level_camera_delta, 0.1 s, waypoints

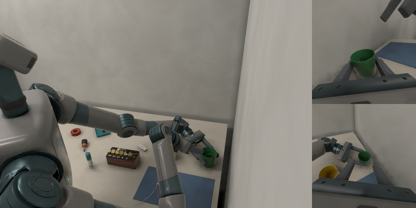R 132 734 840, 58 67 45, 61 1 -79, 70. L 222 859 892, 52 23 -82, -85 8 -52, 76. Base. Camera 1679, -3 50 86, 100 6 0

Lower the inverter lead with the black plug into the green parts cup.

R500500500500500500500 L499503500501500500491 B500500499
